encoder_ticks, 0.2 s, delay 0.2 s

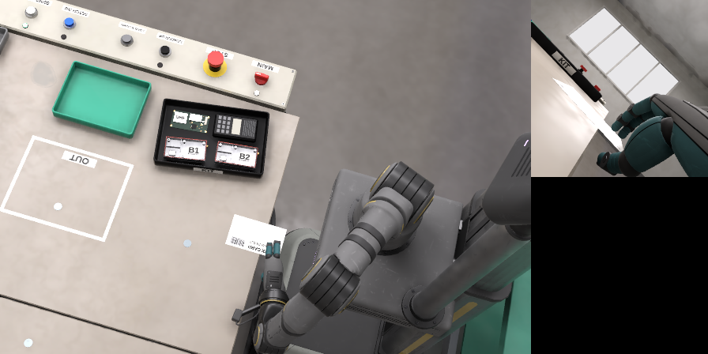R joints -68 71 -7 102 148 -81 -9, 267 90 3, 12 -66 -74, 13 -73 67, 30, tips 13 18 104, 18 61 105, 4 61 105. Torso joints 520. Camera 303 668 1708, 1 -41 -91, -96 -26 10
1273,2856,1972,3213,3727,1125,1945,30,13,18,104,18,61,105,4,61,105,520

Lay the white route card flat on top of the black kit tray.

1279,2854,1969,3229,3720,1142,1951,30,13,18,104,18,61,105,4,60,105,520
